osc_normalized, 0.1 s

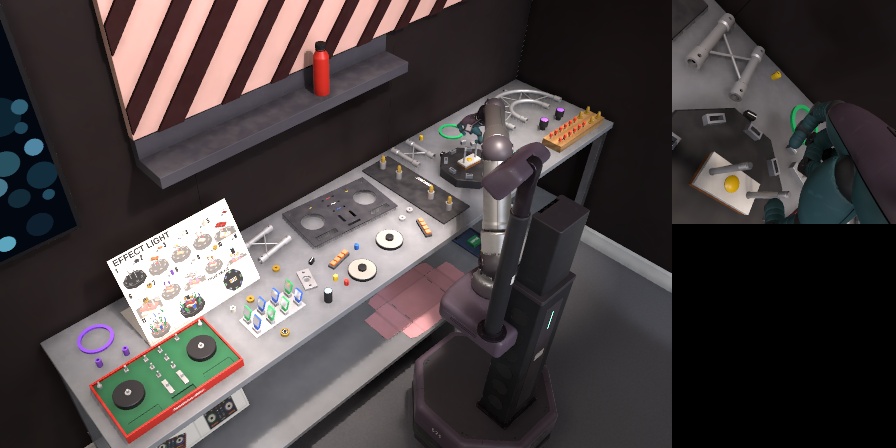R 542 -432 166, -2 -23 -97, 100 -8 0, 33, tips 15 13 110, 15 80 110, 6 44 74, -10 40 65, -22 39 59. Base. Camera -693 1316 1588, 57 -48 -67, -66 -76 -1

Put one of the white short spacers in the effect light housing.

[0.000, 0.000, 0.000, 0.000, 0.000, 0.000, 0.19, 0.007, -0.025, 0.031, 0.006, 0.032, 0.035, -0.003, 0.016, 0.068, 0.000, 0.000, 0.000, 0.000, 0.000, 0.000, 0.000, 0.000, 0.000]
